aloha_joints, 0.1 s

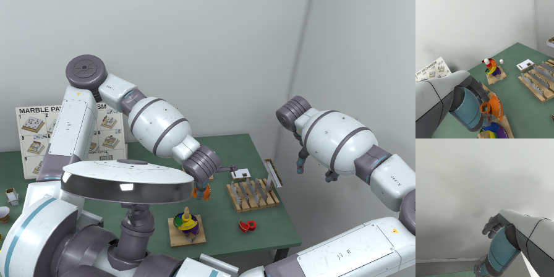R joints 166 52 -117 110 -94 113 -51, 689 -356 260, -1 0 -100, 13 -99 0, 72, tips 21 11 153, 33 105 155, 9 104 155. L joints 156 23 -103 134 89 -102 147, 525 5 168, 1 -2 -100, -76 -65 1, 25, tips 21 -34 153, 33 -80 154, 9 -80 154. Torso joints 274. Base. Camera -194 -293 979, 75 28 -60, 38 -92 5
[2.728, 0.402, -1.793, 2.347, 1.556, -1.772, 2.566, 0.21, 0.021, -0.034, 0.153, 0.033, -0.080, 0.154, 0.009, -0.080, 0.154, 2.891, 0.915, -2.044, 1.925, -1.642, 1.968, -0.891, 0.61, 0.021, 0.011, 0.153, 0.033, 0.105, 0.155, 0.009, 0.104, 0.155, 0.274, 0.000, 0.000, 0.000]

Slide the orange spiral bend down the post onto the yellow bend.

[2.768, 0.362, -1.785, 2.401, 1.696, -1.786, 2.740, 0.09, 0.023, -0.046, 0.150, 0.033, -0.075, 0.153, 0.009, -0.074, 0.152, 2.891, 0.916, -2.044, 1.926, -1.643, 1.968, -0.891, 0.61, 0.021, 0.012, 0.153, 0.033, 0.104, 0.155, 0.009, 0.104, 0.155, 0.274, 0.000, 0.000, 0.000]
